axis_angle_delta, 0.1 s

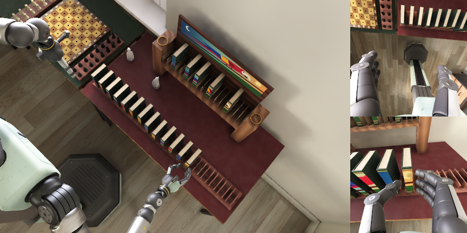R 509 -467 131, 91 0 -41, 0 -100 0, 31, tips 0 -25 144, 23 24 147, 0 24 147, -23 24 147. L 435 188 507, 0 0 -100, 0 -100 0, 126, tips 0 76 145, 23 -74 147, 0 -74 147, -23 -74 147. Base. Camera 301 -487 1552, 26 16 -95, 67 -74 6

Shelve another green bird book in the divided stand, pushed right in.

right position: 0.4 -0.1 -0.3; rotation: -0.39 0.88 -0.28 0.1; gripper: 3.1; thumb: 0.0 0.0 0.0; index: 0.0 0.1 0.0; middle: 0.0 0.0 0.0; ring: 0.0 0.0 0.0
left position: 0.0 0.0 0.0
base: 0.0 0.0 0.0
